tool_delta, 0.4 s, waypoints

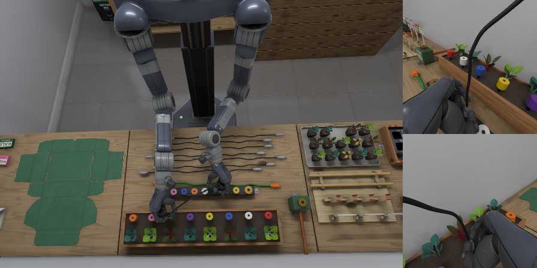R -178 1016 48, 44 69 -57, -78 -1 -62, 0, tips 20 35 106, 19 54 106, 7 45 64, -10 43 57, -22 42 51. L 2 1074 159, -36 72 -60, -86 0 51, 9, tips 17 -30 107, 18 -64 108, 6 -44 74, -10 -41 66, -21 -39 60. Base. Camera 1143, -5 93 37, 100 5 0

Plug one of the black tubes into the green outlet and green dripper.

R489498511501498501501t497505499i500497500m500500500r500500500l500500500 L501501501500500500499t500499500i499500501m500500500r500500500l501500499 B500500500
